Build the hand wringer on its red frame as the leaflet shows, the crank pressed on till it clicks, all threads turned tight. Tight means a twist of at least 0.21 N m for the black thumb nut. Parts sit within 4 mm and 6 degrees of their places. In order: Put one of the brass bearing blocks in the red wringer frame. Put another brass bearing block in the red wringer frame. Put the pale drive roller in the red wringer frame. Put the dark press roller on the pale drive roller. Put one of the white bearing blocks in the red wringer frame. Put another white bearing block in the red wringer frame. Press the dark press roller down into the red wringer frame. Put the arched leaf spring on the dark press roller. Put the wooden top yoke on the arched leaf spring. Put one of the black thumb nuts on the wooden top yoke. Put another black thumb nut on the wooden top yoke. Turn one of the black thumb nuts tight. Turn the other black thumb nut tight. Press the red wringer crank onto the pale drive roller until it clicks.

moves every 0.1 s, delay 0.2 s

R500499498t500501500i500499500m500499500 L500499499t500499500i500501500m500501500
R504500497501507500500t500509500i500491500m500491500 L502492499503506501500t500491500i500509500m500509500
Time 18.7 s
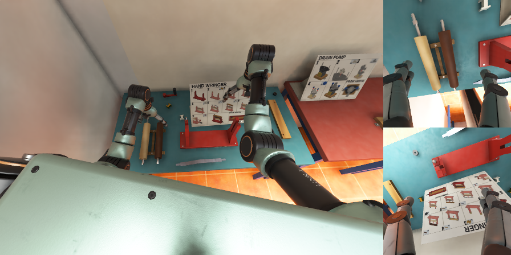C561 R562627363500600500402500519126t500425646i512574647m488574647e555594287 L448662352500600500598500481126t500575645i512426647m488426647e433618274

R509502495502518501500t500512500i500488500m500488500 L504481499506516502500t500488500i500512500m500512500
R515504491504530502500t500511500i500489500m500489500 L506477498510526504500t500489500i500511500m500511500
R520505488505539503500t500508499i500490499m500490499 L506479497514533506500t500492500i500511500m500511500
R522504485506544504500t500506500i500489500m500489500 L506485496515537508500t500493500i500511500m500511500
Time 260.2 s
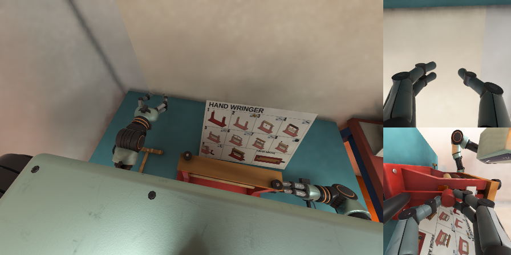C560 R581636265401499516499400491016t500484643i512518647m488515646e618589195 L465610353521519596403493523042t500530645i512471646m488471647e434617222

hold
R501497498
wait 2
R501497497
R503497497
R504497497
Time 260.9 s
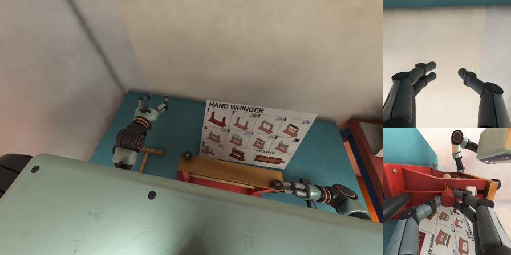C560 R582636265401499516499400491016t500483644i512518647m488515646e619589195 L465610353521519596403493522042t500530645i512471646m488471647e435617222

hold
hold
R501497498
hold
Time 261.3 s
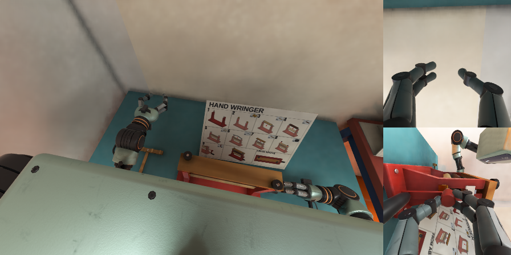C560 R583636265401499516499400492016t500483644i512518647m488515646e619589195 L465610353521519596403493523042t500530645i512471646m488471647e435617222

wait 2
R498497498
R496497498
R494497499
R491497499
R491497500
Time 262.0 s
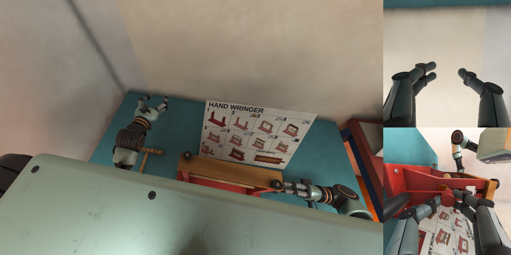C560 R582636265401499516500400492016t500483644i512518647m488515646e619589195 L465610353521519596403493523042t500530645i512471646m488471647e434617222

R491497499
R491497499
R490497500
R489497500
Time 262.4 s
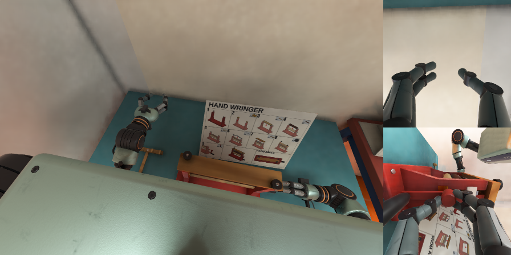C560 R580636265401500516499400492016t500484643i512518647m488515647e618589195 L465610353521519596403493522042t500530645i512471646m488471647e434617222

R487496500
R485496500
R484496500
R483496501
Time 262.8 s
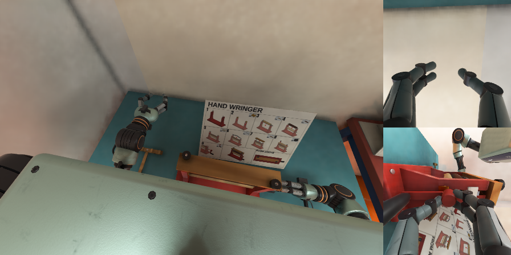C560 R578637266401500517499400492015t500484643i512519647m488515647e617589195 L464610353521519596403493523042t500530645i512471646m488471647e432617222

hold
R483495501
hold
hold
